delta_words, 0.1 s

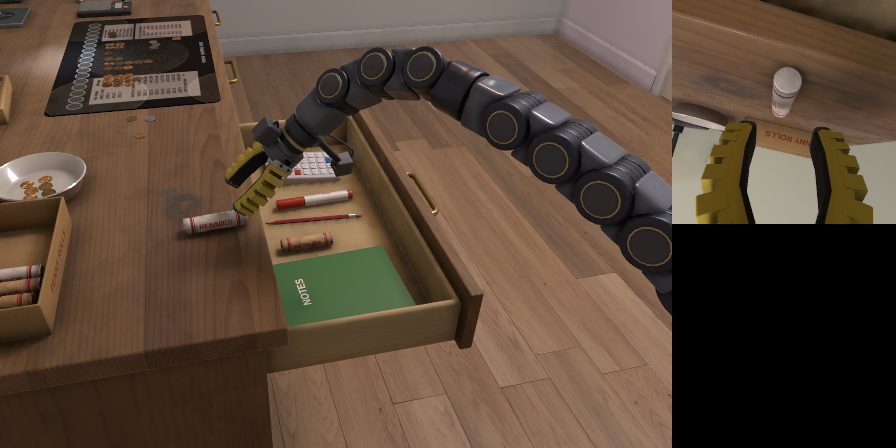R -110 411 617, -70 70 -13, 32 14 -94, 39. Camera 1221, 1 60 80, 100 -2 0

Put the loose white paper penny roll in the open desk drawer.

R left 9 down 10 near 2 close 2
